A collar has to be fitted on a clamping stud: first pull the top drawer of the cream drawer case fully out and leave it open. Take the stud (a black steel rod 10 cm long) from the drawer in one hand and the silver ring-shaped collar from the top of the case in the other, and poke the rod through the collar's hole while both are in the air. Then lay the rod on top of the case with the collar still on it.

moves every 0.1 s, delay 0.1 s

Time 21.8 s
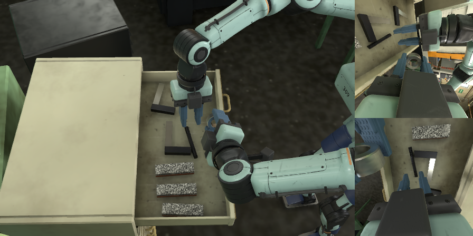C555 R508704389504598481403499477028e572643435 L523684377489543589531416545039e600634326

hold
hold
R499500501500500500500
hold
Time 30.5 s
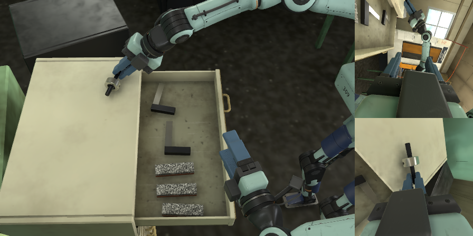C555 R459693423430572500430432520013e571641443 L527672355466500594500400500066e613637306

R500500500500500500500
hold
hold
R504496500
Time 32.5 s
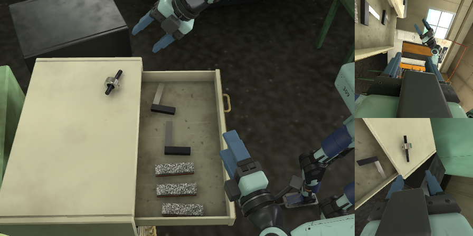C555 R479668429430572500430432520060e588610457 L528672355466500594500400500066e613637306

hold
hold
hold
hold
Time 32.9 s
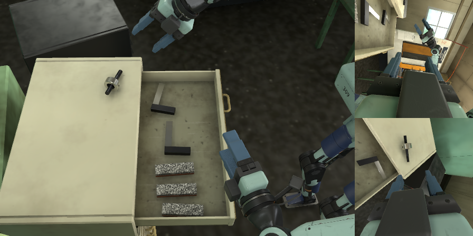C555 R479668429430572500430432520060e588610457 L527672355466500594500400500066e613637306

done
